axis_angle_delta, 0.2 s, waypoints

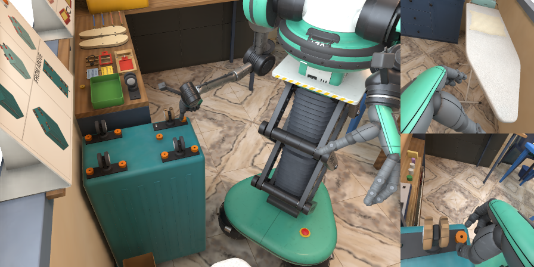R 199 -432 753, 10 -24 -97, -92 -39 0, 20, tips 15 23 124, 15 71 125, 6 44 74, -10 40 66, -22 39 59. L 483 211 1109, 59 -40 -70, -36 -91 21, 96, tips 15 12 123, 21 -106 124, 4 -106 125, -13 -107 122, -28 -104 102. Base. Camera 944 232 1568, -58 -45 -68, -60 80 -2

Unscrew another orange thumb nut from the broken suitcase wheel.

right position: -0.1 -0.2 -0.4; gripper: 1.9; thumb: 0.0 0.0 0.0; index: 0.1 -0.1 0.0; middle: 0.0 0.0 0.0; ring: 0.0 0.0 -0.1; little: 0.0 0.0 0.0
left position: 0.0 0.0 0.0
base: 0.0 0.0 0.0
